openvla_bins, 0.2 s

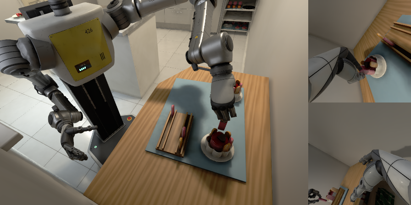R -261 148 606, 99 0 -17, -11 76 -64, 104, tips 9 -10 133, 25 112 135, 7 113 135, -11 113 131. L 243 51 526, 46 70 54, 32 -70 64, 0, tips 17 -38 134, 17 -61 136, 7 -47 75, -11 -45 66. Base. Camera 1420, -9 -69 -72

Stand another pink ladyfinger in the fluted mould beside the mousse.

128 128 128 128 128 128 255 128 128 128 128 128 128 128 128 128 128 128 128 126 134 126 129 126 120 0 128 128 128 128 128 128 128 128 128 128 128 128 128 128 128
